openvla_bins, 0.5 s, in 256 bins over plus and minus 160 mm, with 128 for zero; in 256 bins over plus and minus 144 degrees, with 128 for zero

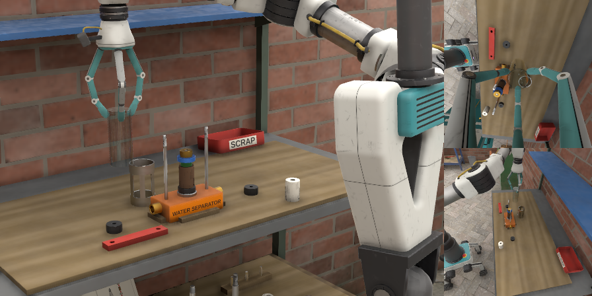R -224 -75 1612, 1 96 28, -28 -27 92, 46, tips 0 -29 199, 25 16 199, -26 15 199. Base. Camera 637, -1 -96 -29

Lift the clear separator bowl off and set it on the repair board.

117 197 147 128 133 130 46 128 128 128 128 128 128 128 128 128 128 128 128
